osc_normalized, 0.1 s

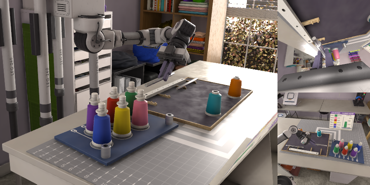R 636 -20 104, 4 -69 -72, 100 3 2, 11. Base. Camera 1244 -1022 436, -55 77 -32, 81 59 4

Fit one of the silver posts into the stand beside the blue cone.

[0.014, -0.070, 0.132, 0.050, -0.047, -0.049, 1.00, 0.000, 0.000, 0.000]
